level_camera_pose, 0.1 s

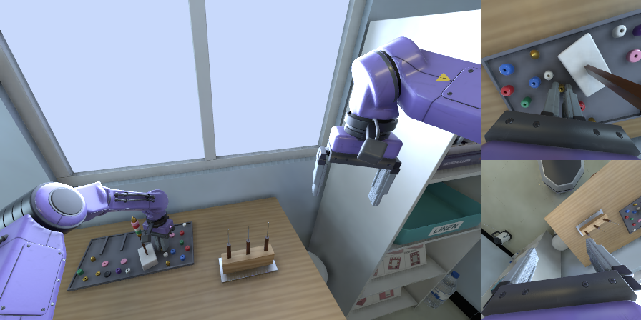R 202 250 301, 0 100 0, -97 0 25, 94. L -298 678 493, -2 100 -9, -97 0 22, 12. Base. Camera 699, 0 51 86, 100 0 0
R550563325500600500403500525094 L426670373498600491403500522012 B500500500

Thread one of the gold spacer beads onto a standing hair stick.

L425670373498600491403500522000
